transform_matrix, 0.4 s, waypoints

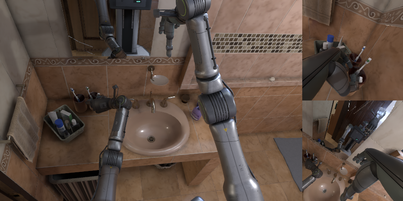R 710 -15 705, 0 0 -100, 100 0 0, 114, tips 18 -13 147, 25 124 148, 5 125 149, -15 125 145, -33 123 122. L 906 305 115, 76 29 -58, 37 -93 2, 13, tips 21 -34 128, 21 -78 130, 7 -52 88, -11 -48 79, -26 -46 71. Camera 48 201 1214, 59 -18 -79, -14 -98 12
right matrix: 0.001 1.000 -0.002 0.710 1.000 -0.001 -0.002 -0.015 -0.002 -0.002 -1.000 0.705; gripper: 0.114; thumb: 0.018 -0.013 0.147; index: 0.025 0.124 0.148; middle: 0.005 0.125 0.149; ring: -0.015 0.125 0.145; little: -0.033 0.123 0.122
left matrix: 0.536 0.370 0.759 0.906 0.227 -0.929 0.293 0.305 0.813 0.015 -0.582 0.115; gripper: 0.013; thumb: 0.021 -0.034 0.128; index: 0.021 -0.078 0.130; middle: 0.007 -0.052 0.088; ring: -0.011 -0.048 0.079; little: -0.026 -0.046 0.071

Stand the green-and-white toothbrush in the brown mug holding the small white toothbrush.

right matrix: 0.001 1.000 -0.001 0.710 1.000 -0.001 -0.001 -0.014 -0.001 -0.001 -1.000 0.704
left matrix: 0.536 0.370 0.759 0.870 0.227 -0.929 0.293 0.290 0.813 0.015 -0.582 0.142; gripper: 0.014; ring: -0.012 -0.048 0.079; little: -0.025 -0.046 0.071
